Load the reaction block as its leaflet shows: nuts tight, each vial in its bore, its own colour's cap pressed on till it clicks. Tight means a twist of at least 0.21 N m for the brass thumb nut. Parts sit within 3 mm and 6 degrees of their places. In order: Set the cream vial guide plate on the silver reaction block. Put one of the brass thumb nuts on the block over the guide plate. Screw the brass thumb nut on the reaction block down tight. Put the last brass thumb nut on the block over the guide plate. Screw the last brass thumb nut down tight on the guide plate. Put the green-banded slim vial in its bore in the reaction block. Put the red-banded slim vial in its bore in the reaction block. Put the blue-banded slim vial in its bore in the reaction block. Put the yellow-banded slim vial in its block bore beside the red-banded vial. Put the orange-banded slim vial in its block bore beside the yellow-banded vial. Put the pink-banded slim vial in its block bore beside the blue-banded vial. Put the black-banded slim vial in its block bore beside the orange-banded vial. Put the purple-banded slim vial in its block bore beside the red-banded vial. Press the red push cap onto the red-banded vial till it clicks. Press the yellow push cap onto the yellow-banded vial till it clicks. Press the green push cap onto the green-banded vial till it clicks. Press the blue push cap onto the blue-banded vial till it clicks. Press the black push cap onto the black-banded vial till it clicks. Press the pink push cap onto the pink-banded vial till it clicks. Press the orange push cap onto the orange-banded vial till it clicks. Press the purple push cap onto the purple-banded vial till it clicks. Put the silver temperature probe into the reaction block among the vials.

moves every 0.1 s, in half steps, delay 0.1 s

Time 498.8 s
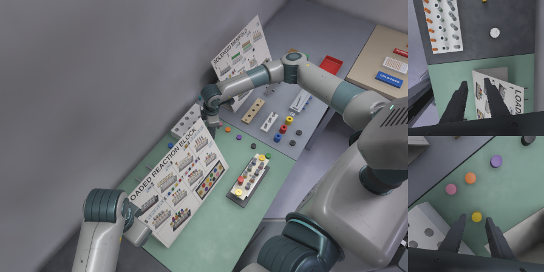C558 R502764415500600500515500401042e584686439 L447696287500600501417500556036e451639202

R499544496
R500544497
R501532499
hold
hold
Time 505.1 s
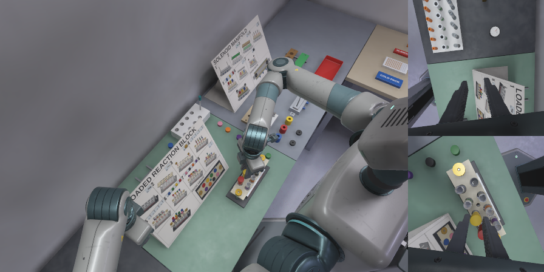C558 R535746356500600500531500405028e571686432 L451697290500600500418500557039e449637206

R509436508 L602538590500514500500e462430605
R516402521 L608542596501514499497e461430626
R527386538 L612542597501514499500e461434643
R545392566500500500505 L613542599501514499500e464442660
R559408588 L615542600501516499500e470450674
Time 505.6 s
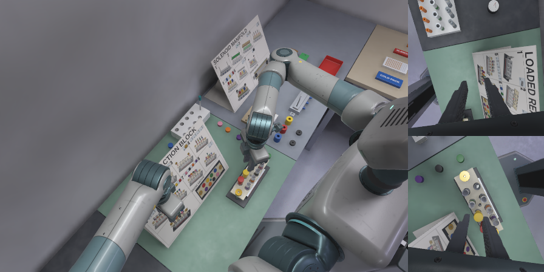C558 R538729361500600500530500405034e573674437 L470705308499600499423500564037e442623230

R574428608500500500497 L615542600501516499500e479462686
R581442615 L615542600501516499500e489466690
R587450618 L615542600503516497505e501482697
R589454615 L615544600503516497500e511490698
R591454613 L613544599503516497497e524498696
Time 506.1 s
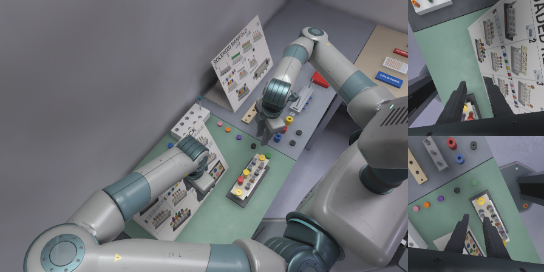C558 R553717383499600500531500405031e603664450 L491713327499600499431500572042e440616267

R594454613 L613544599501516499500
R595454612501500499505 L613542599501514499500
R596454610501500499503 L612542600503514500500
R598456609 L612542600503514500500e565528672
R598456606 L612544597501516499500e570532660
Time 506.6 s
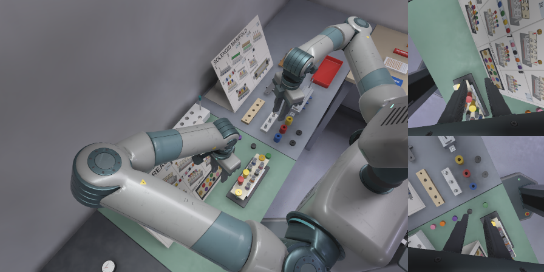C558 R571709405499600500531500405034e640658451 L512722347499600499438500578038e449618304

R599454605 L610544596501516499505e577536650
R598454606 L610542596503516497500e581542637
R598454606 L609542597503514497497e585544627
R596454605501500499505 L607542596501514499500
R591458596 L609542595503514500500
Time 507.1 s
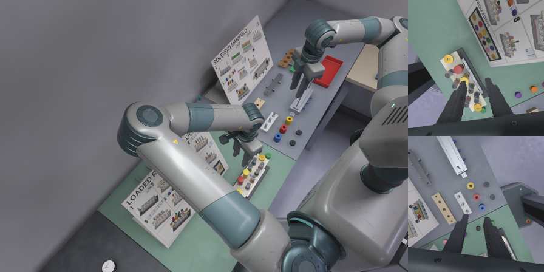C558 R590701426500600500531500405039e670654442 L533731366500600499446501584041e466625332

R579462582501500499497 L612544592503516500500
R555474556 L614544589503516500500
L616544582503516500500e610552590
L617550569501514499504e609552580
L614560555501514499500e609558572
